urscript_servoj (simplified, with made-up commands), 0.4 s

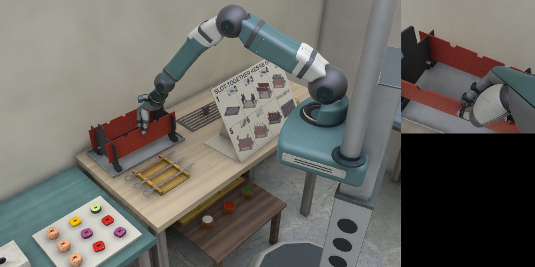R joints -6 56 86 10 43, 700 104 112, -6 41 -91, 85 -46 -26, 0, tips 15 38 124, 22 49 124, 4 54 124. Torso joints 718. Base. Camera -146 1130 1042, 40 -70 -59, -88 -48 -2
servoj([-0.1078, 0.9729, 1.5010, 0.1826, 0.7513])
rq_move(255)
set_thumb([0.015, 0.038, 0.124])
set_index([0.022, 0.049, 0.124])
set_middle([0.004, 0.054, 0.124])
set_torso([0.718])
set_base([0.000, 0.000, 0.0000])

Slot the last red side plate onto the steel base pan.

servoj([-0.1071, 0.9778, 1.4984, 0.1844, 0.7544])
set_thumb([0.023, 0.062, 0.114])
set_index([0.020, 0.041, 0.121])
set_middle([0.005, 0.043, 0.118])
set_base([0.000, 0.000, 0.0003])
